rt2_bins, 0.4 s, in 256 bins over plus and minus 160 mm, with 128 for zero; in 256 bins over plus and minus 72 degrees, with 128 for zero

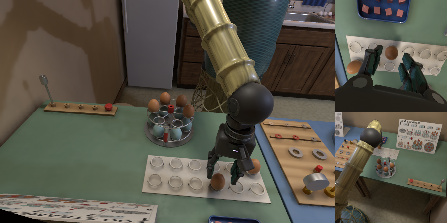R 851 95 91, 0 0 -100, 18 -98 0, 53. Base. Camera 1211 59 541, -73 -28 -62, -41 91 6

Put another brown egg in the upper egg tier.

0 128 128 98 128 128 128 135 128 128 128
